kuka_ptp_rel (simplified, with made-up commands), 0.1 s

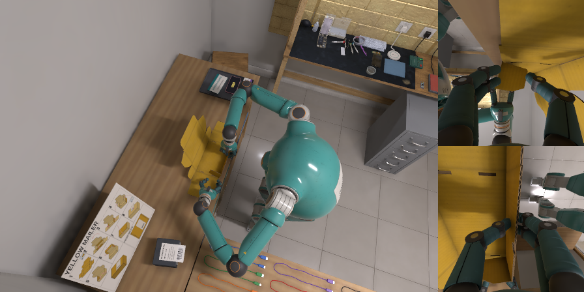R joints 101 45 -71 119 88 -91 -89, 376 -32 47, -5 1 -100, -100 -8 5, 0, tips 0 -7 144, 12 8 146, -12 6 146. L joints 35 73 -19 119 115 -55 -150, 403 156 45, 2 -83 -56, 100 2 0, 42, tips 0 34 146, 12 -25 147, -12 -25 147. Torso joints 402. Base. Camera 244 689 1510, 12 -45 -88, -94 -33 4

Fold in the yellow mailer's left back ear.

R: PTP_REL {A1 -0.23, A2 -0.02, A3 -0.13, A4 -0.08, A5 -0.14, A6 0.15, A7 -0.12}
L: PTP_REL {A1 2.11, A2 -0.09, A3 -0.88, A4 -3.91, A5 0.80, A6 -1.65, A7 -1.21}
L: GRIP(36.4)
L: SET_thumb({thumb_x 0.0, thumb_y -1.4, thumb_z 0.1})
SET_torso({t1 1.1})
